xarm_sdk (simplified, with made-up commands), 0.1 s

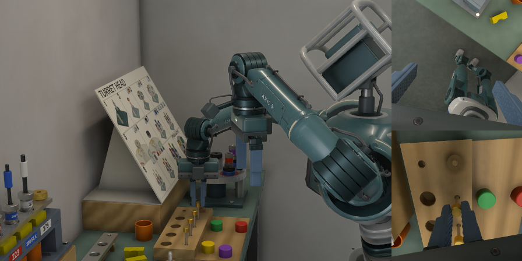R 463 -108 1067, 1 0 -100, -98 -18 -1, 14. L 279 320 1293, -1 0 -100, 34 -94 0, 110. Base. Camera 152 1551 1670, 18 -96 -23, -98 -18 -1
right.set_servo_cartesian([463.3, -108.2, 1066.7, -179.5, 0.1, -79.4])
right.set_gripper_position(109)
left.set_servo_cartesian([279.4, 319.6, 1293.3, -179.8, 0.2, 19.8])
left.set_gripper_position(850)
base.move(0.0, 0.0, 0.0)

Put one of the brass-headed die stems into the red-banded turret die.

right.set_servo_cartesian([463.0, -112.3, 1091.7, -179.5, 0.1, -79.5])
right.set_gripper_position(59)
left.set_servo_cartesian([279.6, 319.5, 1293.3, -179.8, 0.2, 19.8])
base.move(0.1, 0.0, 0.0)
